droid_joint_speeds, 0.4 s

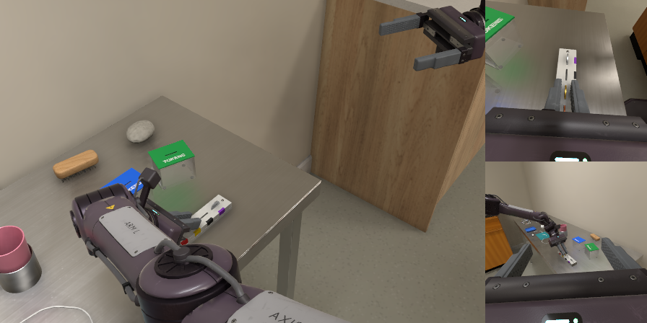R joints -37 58 49 106 -51 51 -133, 445 -363 1174, 55 83 -7, 83 -55 1, 110. L joints 69 5 -100 23 -40 51 -147, 640 -17 885, 0 -81 -59, -100 0 0, 14. Torso joints 799. Camera 148 393 1597, 49 -56 -67, -76 -65 -1

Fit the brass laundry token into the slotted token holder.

[0.00, 0.00, 0.00, 0.00, 0.00, 0.00, 0.00, 0.00, 0.00, 0.03, 0.04, 0.05, -0.02, -0.04, -0.02, 0.87, 0.000]
